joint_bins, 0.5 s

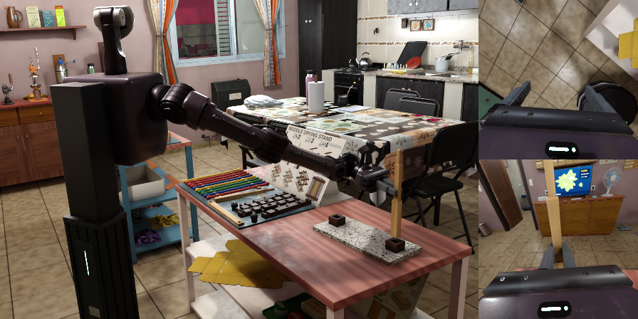R joints 32 59 -47 45 23 -89 93, 381 -805 216, -43 -88 -19, -90 44 0, 15. L joints -2 -3 39 104 -5 -92 -35, 386 462 66, 13 9 -99, 0 -100 -9, 110. Torso joints 742. Base. Camera -1013 -1063 725, 83 49 -27, 49 -87 -5

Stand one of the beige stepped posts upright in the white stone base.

129 123 126 120 128 132 131 0 128 128 128 128 128 128 128 255 128 128 128 128
